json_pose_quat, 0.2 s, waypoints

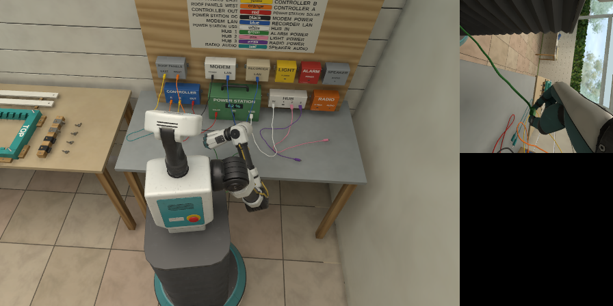R 409 -101 967, 64 43 -64, -55 84 1, 5, tips 15 33 124, 16 60 126, 7 45 63, -10 43 57, -22 42 51. Base. Camera -570 -98 2168, 60 -7 -80, -10 -99 1
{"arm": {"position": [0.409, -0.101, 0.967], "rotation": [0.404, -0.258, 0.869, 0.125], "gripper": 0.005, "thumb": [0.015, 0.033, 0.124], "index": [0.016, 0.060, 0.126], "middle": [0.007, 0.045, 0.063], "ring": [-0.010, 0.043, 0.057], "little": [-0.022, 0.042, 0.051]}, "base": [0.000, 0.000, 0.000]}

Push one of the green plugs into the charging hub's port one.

{"arm": {"position": [0.410, -0.103, 0.967], "rotation": [0.406, -0.261, 0.867, 0.126], "gripper": 0.000, "thumb": [0.016, 0.043, 0.121], "index": [0.017, 0.049, 0.123], "middle": [0.007, 0.045, 0.064], "ring": [-0.011, 0.043, 0.056], "little": [-0.021, 0.041, 0.052]}, "base": [0.052, -0.099, -0.095]}
